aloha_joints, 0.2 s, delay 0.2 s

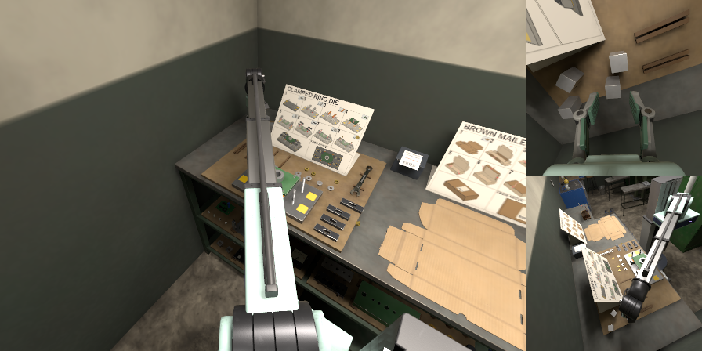R joints 52 93 273 254 0 -93 -33, 653 -780 114, -1 0 -100, 33 94 -1, 50. Torso joints 658. Base. Camera 2 102 792, 41 -59 -70, -83 -56 0
[0.911, 1.626, 0.273, 0.254, -0.007, -1.625, -0.575, 0.52, 0.658, 0.000, 0.000, 0.000]

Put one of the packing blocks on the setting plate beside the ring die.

[0.909, 1.616, 0.276, 0.256, -0.007, -1.610, -0.603, 0.52, 0.658, 0.000, 0.000, 0.000]
